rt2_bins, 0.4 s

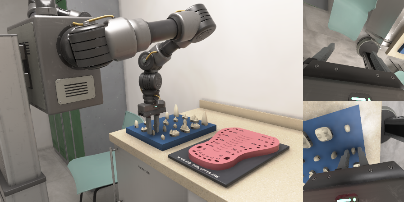R 376 -124 49, 0 0 -100, -100 7 0, 26. L 414 457 268, 0 0 -100, 0 -100 0, 110. Base. Camera -233 -853 400, 62 75 -23, 76 -65 -5

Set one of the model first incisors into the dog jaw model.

0 128 128 123 128 128 128 194 128 128 128 128 128 128 0 128 128 128
